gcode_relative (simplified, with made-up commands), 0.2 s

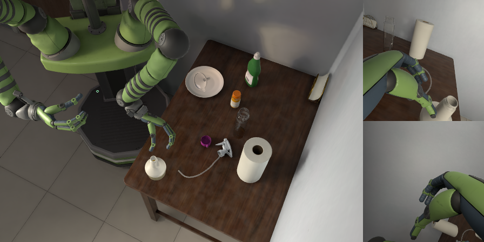R 571 -4 505, -20 97 15, 98 20 0, 60, tips 15 3 145, 23 79 144, 6 79 144. L 587 231 146, 74 3 -67, -2 -100 -6, 58, tips 15 -4 146, 23 -78 144, 6 -77 144. Camera 1227 278 1487, -49 4 -87, 13 99 -3

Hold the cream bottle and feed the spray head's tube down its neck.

T1 G91 G1 X0.0 Y0.0 Z0.0 A0.0 B0.0 C0.0 S60.0
T2 G91 G1 X-0.2 Y17.7 Z-3.5 A-3.6 B1.4 C7.2 S58.6
